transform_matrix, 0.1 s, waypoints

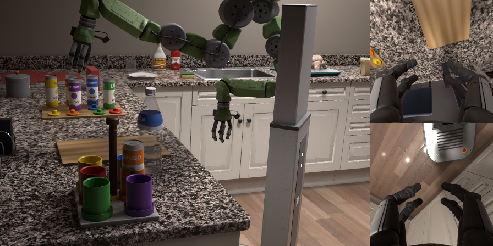R 247 -200 809, 0 0 -100, 12 99 0, 40, tips 18 -28 147, 18 28 146, -18 28 146, -18 -28 146. L 579 487 1212, 22 11 -97, -43 90 1, 60, tips 18 38 146, 18 -37 146, -18 -38 146, -18 38 146. Base. Camera -466 1877 1471, 39 -88 -26, -91 -41 3
right matrix: -0.992 0.122 0.003 0.247 0.122 0.992 -0.004 -0.200 -0.003 -0.004 -1.000 0.809; gripper: 0.040; thumb: 0.018 -0.028 0.147; index: 0.018 0.028 0.146; middle: -0.018 0.028 0.146; ring: -0.018 -0.028 0.146
left matrix: -0.875 -0.428 0.224 0.579 -0.413 0.904 0.114 0.487 -0.252 0.007 -0.968 1.212; gripper: 0.060; thumb: 0.018 0.038 0.146; index: 0.018 -0.037 0.146; middle: -0.018 -0.038 0.146; ring: -0.018 0.038 0.146
base: 0.000 0.000 0.000

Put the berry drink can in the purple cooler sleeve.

right matrix: -0.992 0.122 0.003 0.246 0.122 0.992 -0.002 -0.200 -0.003 -0.002 -1.000 0.809
left matrix: -0.880 -0.417 0.225 0.628 -0.403 0.909 0.109 0.450 -0.250 0.006 -0.968 1.191; thumb: 0.018 0.039 0.146; index: 0.018 -0.038 0.146; ring: -0.018 0.040 0.146
